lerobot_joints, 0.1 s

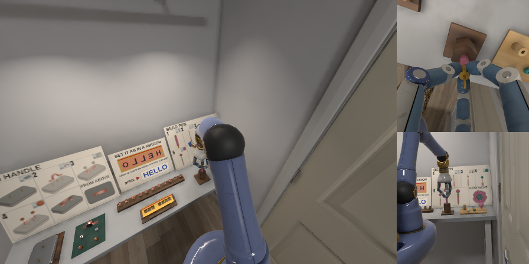R joints -14 28 -15 98 9 54 77, 534 24 118, 1 0 -100, 15 -99 0, 9, tips 0 -10 145, 12 7 146, -11 8 146. Torso joints 538. Base. Camera 26 135 729, 80 -14 -58, -18 -98 0
{"j1.pos": -14.2, "j2.pos": 28.3, "j3.pos": -14.9, "j4.pos": 98.3, "j5.pos": 8.9, "j6.pos": 54.0, "j7.pos": 77.1, "grip.pos": 6, "thumb_x.pos": 0.0, "thumb_y.pos": -10.4, "thumb_z.pos": 145.3, "index_x.pos": 11.5, "index_y.pos": 6.9, "index_z.pos": 145.9, "middle_x.pos": -11.3, "middle_y.pos": 7.6, "middle_z.pos": 145.9, "t1.pos": 537.6, "forward.pos": 0.0, "left.pos": 0.0, "turn_left.pos": 0.0}

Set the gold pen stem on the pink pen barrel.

{"j1.pos": -18.3, "j2.pos": 29.3, "j3.pos": -20.7, "j4.pos": 97.9, "j5.pos": 12.9, "j6.pos": 54.8, "j7.pos": 100.6, "grip.pos": 0, "thumb_x.pos": 0.0, "thumb_y.pos": -3.2, "thumb_z.pos": 141.5, "index_x.pos": -2.5, "index_y.pos": 3.0, "index_z.pos": 137.9, "middle_x.pos": 0.6, "middle_y.pos": 1.6, "middle_z.pos": 138.9, "t1.pos": 537.5, "forward.pos": 0.0, "left.pos": 0.0, "turn_left.pos": 0.0}
